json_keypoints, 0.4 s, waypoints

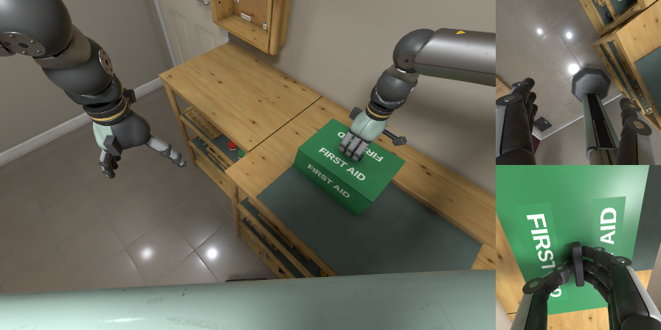R 524 -348 1001, -5 4 -100, -64 76 6, 7, tips 0 -13 144, 23 12 147, 0 12 146, -23 12 147. L 409 209 1142, 0 0 -100, 0 -100 0, 126, tips 0 76 145, 23 -74 147, 0 -74 147, -23 -74 147. Base. Camera 127 -5 1546, 55 -2 -84, -5 -100 0
{"right": {"points": [530.3, -352.3, 1121.1, 533.1, -358.1, 1000.5, 515.4, -337.2, 1002.2], "thumb": [0.0, -13.1, 144.1], "index": [23.0, 11.8, 146.7], "middle": [0.0, 12.0, 146.3], "ring": [-23.0, 12.1, 146.6]}, "left": {"points": [409.0, 208.9, 1261.6, 408.8, 135.8, 1141.6, 408.6, 281.9, 1141.6], "thumb": [0.0, 75.7, 144.9], "index": [23.0, -74.1, 146.5], "middle": [0.0, -74.1, 146.5], "ring": [-23.0, -74.1, 146.5]}, "base": [0.0, 0.0, 0.000]}

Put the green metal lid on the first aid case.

{"right": {"points": [528.9, -355.9, 1113.8, 529.4, -356.3, 993.3, 516.5, -341.1, 994.9], "thumb": [0.0, 17.0, 125.4], "index": [23.0, -6.2, 138.5], "middle": [0.0, -5.9, 138.3], "ring": [-23.0, -6.0, 138.3]}, "left": {"points": [408.8, 209.3, 1261.7, 408.5, 136.1, 1141.8, 408.4, 282.2, 1141.6]}, "base": [0.1, 0.2, 0.000]}
